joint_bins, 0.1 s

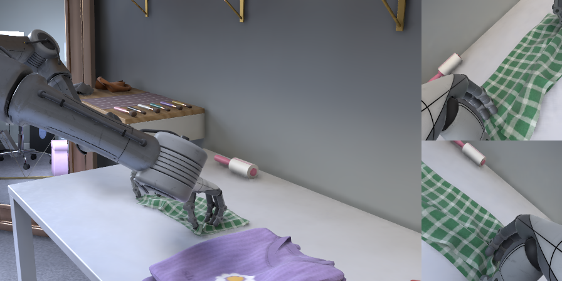R joints 53 44 -81 103 21 -62 82, 680 -124 21, -1 0 -100, 99 12 -1, 31, tips 15 30 133, 25 76 135, 6 78 134, -11 76 131. L joints 76 50 -116 105 14 -42 107, 669 153 21, 0 0 -100, -97 24 0, 43, tips 14 -21 134, 25 -80 136, 6 -80 135, -12 -81 131. Torso joints 715. Base. Camera -36 -1207 588, 55 80 -26, 82 -57 0

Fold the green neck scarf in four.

127 129 128 129 125 129 128 79 128 127 128 128 128 128 128 128 128 128 128 128 127 129 128 128 126 129 128 106 128 128 128 128 128 128 128 128 128 128 128 128 128 128 128 128
